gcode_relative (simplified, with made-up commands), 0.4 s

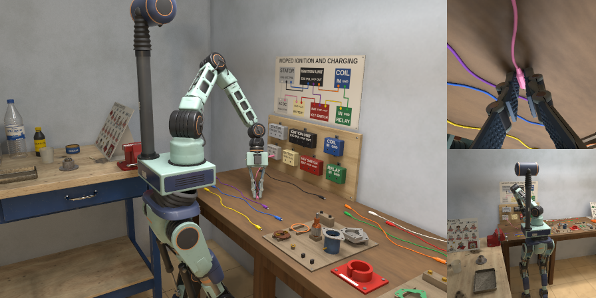R 354 -27 23, -18 -30 -94, 86 -50 0, 11. Base. Camera -521 -1186 599, 50 83 -25, 86 -52 0

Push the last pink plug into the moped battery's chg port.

G91 G1 X20.6 Y14.8 Z44.4 A0.0 B0.0 C4.0 S0.0
